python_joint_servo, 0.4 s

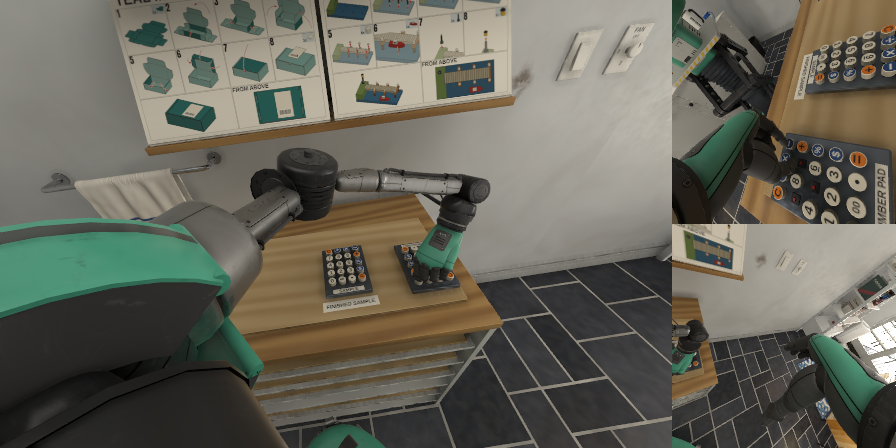R joints 130 29 -71 89 -96 106 -122, 478 -74 1282, 0 0 -100, 100 0 0, 96, tips 15 -12 123, 21 106 124, 4 106 125, -13 107 122, -28 104 102. L joints 90 27 -100 65 108 -100 -143, 499 170 807, 10 0 -100, 99 -1 10, 11, tips 15 -28 124, 15 -65 125, 7 -43 73, -10 -41 64, -22 -40 58. Torso joints 223. Base. Head 43 34. Camera 125 59 1283, 52 56 -65, 67 -73 -10
right.servo_j([2.263, 0.509, -1.231, 1.548, -1.671, 1.857, -2.132])
right.gripper.move(0.096)
right.move_thumb(0.015, -0.012, 0.123)
right.move_index(0.021, 0.106, 0.124)
right.move_middle(0.004, 0.106, 0.125)
right.move_ring(-0.013, 0.107, 0.122)
right.move_little(-0.028, 0.104, 0.102)
left.servo_j([1.577, 0.477, -1.739, 1.141, 1.882, -1.746, -2.490])
left.gripper.move(0.011)
left.move_thumb(0.015, -0.028, 0.124)
left.move_index(0.015, -0.065, 0.125)
left.move_middle(0.007, -0.043, 0.073)
left.move_ring(-0.010, -0.041, 0.064)
left.move_little(-0.022, -0.040, 0.058)
torso.move(0.223)
base.move(0.000, 0.000, 0.000)
head.move(0.750, 0.601)

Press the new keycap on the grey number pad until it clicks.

right.servo_j([2.264, 0.499, -1.234, 1.530, -1.675, 1.854, -2.141])
left.servo_j([1.551, 0.458, -1.748, 1.101, 1.865, -1.722, -2.516])
left.gripper.move(0.012)
left.move_index(0.015, -0.067, 0.126)
left.move_middle(0.007, -0.043, 0.074)
left.move_ring(-0.010, -0.040, 0.065)
left.move_little(-0.021, -0.039, 0.059)
torso.move(0.222)
